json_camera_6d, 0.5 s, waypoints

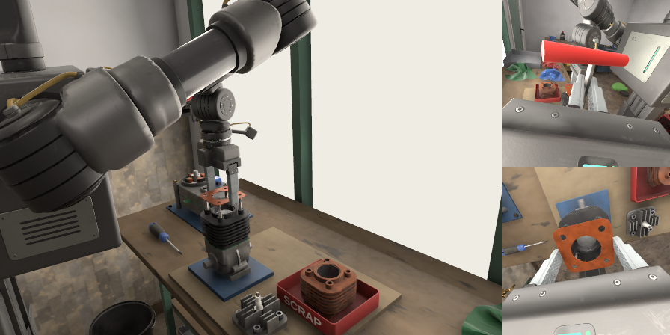R -69 60 862, 6 94 32, 60 22 -77, 86. L -142 -154 1006, 25 30 -92, -97 14 -21, 9. Base. Camera 565, -6 -94 -32
{"right": {"position": [-0.069, 0.060, 0.862], "rotation": [0.795, -0.244, 0.555, 0.603, 0.221, -0.766], "gripper": 0.086}, "left": {"position": [-0.142, -0.154, 1.006], "rotation": [-0.065, -0.943, -0.325, -0.967, 0.141, -0.215], "gripper": 0.009}, "base": [0.000, 0.000, 0.000]}

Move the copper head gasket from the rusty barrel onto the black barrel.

{"right": {"position": [-0.067, 0.075, 0.867], "rotation": [0.791, -0.245, 0.561, 0.609, 0.219, -0.762], "gripper": 0.083}, "left": {"position": [-0.142, -0.154, 1.006], "rotation": [-0.065, -0.944, -0.324, -0.967, 0.141, -0.215], "gripper": 0.004}, "base": [0.000, 0.000, 0.000]}
